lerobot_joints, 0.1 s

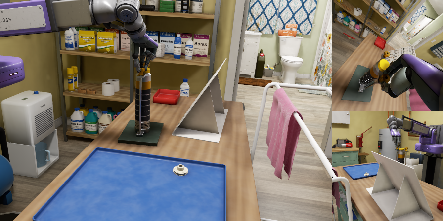R joints -5 98 93 35 -85 -70, 629 163 286, 0 0 -100, 24 97 0, 19, tips 15 30 122, 24 65 123, 6 64 123, -8 29 64, -17 31 56. Torso joints 705. Base. Camera 908 -838 503, -17 92 -34, 98 19 5
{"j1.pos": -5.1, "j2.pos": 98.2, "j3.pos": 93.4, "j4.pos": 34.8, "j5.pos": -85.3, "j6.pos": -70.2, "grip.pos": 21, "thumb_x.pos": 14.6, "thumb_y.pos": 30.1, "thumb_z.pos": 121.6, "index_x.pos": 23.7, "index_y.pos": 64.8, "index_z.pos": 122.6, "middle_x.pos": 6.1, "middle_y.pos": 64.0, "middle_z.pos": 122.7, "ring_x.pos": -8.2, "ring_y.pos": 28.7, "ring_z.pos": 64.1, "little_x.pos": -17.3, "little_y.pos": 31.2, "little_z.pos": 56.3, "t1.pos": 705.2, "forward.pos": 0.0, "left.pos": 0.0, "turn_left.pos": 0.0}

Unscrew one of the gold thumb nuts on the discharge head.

{"j1.pos": -5.0, "j2.pos": 98.1, "j3.pos": 95.7, "j4.pos": 35.3, "j5.pos": -85.9, "j6.pos": -70.8, "grip.pos": 4, "thumb_x.pos": 15.6, "thumb_y.pos": 44.1, "thumb_z.pos": 116.8, "index_x.pos": 22.5, "index_y.pos": 57.6, "index_z.pos": 121.0, "middle_x.pos": 5.9, "middle_y.pos": 56.4, "middle_z.pos": 120.0, "ring_x.pos": -8.6, "ring_y.pos": 28.7, "ring_z.pos": 63.0, "little_x.pos": -16.7, "little_y.pos": 31.4, "little_z.pos": 56.9, "t1.pos": 705.2, "forward.pos": 0.0, "left.pos": 0.0, "turn_left.pos": 0.0}
